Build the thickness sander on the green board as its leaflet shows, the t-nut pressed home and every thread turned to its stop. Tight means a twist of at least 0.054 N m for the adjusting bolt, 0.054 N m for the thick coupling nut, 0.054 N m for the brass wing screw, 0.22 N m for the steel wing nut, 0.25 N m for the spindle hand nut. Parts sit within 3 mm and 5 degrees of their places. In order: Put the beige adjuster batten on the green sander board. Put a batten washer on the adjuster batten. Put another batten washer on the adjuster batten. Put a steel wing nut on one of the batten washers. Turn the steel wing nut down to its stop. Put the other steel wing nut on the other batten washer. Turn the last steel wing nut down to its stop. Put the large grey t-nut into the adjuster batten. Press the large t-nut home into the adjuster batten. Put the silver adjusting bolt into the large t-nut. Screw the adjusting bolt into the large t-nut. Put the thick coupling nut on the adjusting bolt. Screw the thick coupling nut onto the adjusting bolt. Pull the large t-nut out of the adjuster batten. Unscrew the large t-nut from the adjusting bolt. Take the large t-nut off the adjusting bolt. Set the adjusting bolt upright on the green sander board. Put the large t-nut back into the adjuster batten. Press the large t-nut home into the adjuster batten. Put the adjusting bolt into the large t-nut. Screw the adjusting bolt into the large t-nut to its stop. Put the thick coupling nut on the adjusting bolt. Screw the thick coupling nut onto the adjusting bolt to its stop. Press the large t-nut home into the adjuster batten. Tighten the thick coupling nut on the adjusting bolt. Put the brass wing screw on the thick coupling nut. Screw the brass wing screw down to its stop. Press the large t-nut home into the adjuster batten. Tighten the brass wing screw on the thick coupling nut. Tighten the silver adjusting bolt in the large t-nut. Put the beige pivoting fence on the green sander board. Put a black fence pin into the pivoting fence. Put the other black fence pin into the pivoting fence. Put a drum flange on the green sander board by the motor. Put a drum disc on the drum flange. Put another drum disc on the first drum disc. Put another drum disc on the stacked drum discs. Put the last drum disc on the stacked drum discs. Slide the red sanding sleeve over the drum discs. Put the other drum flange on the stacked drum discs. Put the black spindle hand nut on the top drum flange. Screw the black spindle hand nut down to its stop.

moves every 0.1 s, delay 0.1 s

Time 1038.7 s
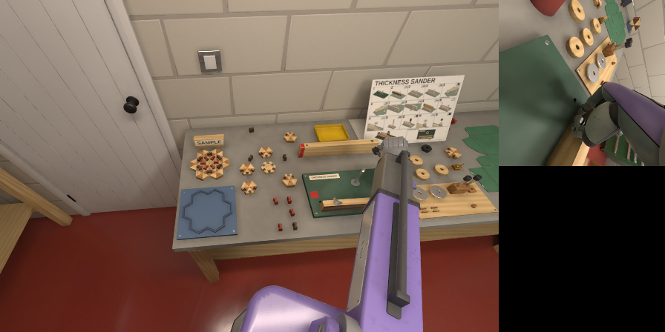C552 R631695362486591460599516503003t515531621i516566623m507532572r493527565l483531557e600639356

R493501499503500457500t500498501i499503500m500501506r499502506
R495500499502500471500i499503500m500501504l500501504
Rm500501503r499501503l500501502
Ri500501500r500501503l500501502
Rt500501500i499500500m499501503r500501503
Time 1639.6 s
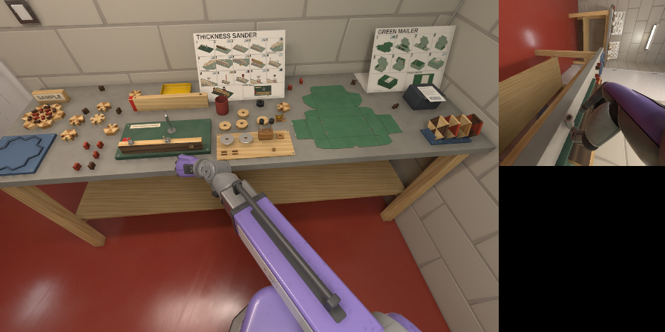C552 R439672382491564576401500488014t515524622i515571623m506536587r491531578l482532570e485633329

R500512508499499504500
R500510507500499504500
R501507506500500503500
R501505504500500502500
hold
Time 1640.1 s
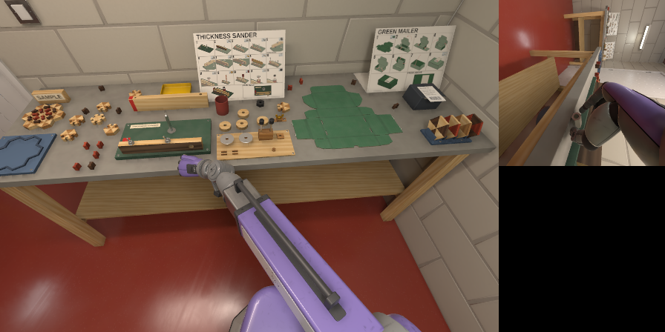C552 R438677386486564576401494487014t515524622i515571623m506536587r491531578l482532570e486638333

R501500500
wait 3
Rt500504500i500496500
Rt500505500i500494500
Rt500505500
Rt500504500i501495499
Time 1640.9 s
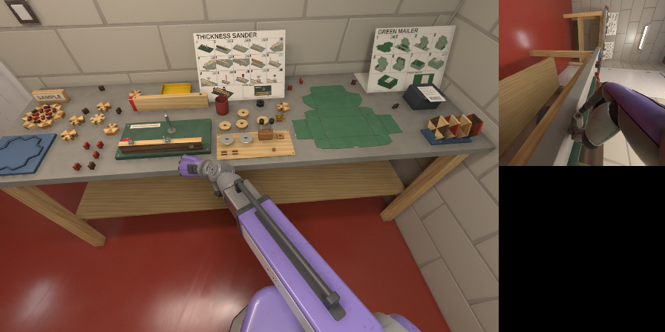C552 R438677387486564576401493487010t515527622i515568623m506536587r491531578l482532570e486639334

Rt500504500i501495499
Rt500504500i500498500
Rt500500499i499505501
Rt500505498i500499500m500499498r500500498l501500499
Rt501509498i501493499m500498496r500499496l502499496
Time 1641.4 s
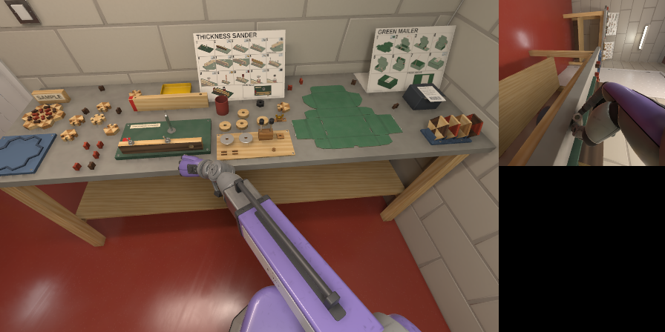C552 R438677387486564576401493487004t515532622i515565623m506536587r491531578l482532570e486639334

Rt501509498i501491499m500498496
Rt501507498i501494499m500498496r500499496l502499496
Rt501509498i501492499m500498496r500499496l501499496
Rm500498496r500499496l501499496
Rt501509497i501492498m500499496r500499496l501500496
